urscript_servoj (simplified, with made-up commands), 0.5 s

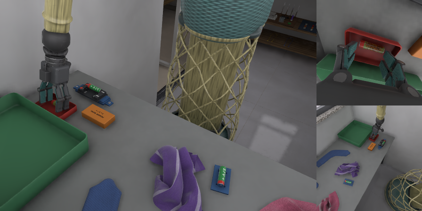R joints 121 9 -22 115 -58 17 56, 636 -469 37, 26 -7 -96, 24 97 0, 73. Torso joints 740. Camera 1203 76 626, -75 -21 -63, -32 95 6
servoj([2.1049, 0.1558, -0.3763, 2.0028, -1.0083, 0.3024, 0.9767])
rq_move(89)
set_torso([0.740])

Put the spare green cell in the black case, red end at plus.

servoj([2.2252, 0.2104, -0.3379, 2.0457, -1.0971, 0.2050, 1.0460])
rq_move(73)
set_torso([0.742])
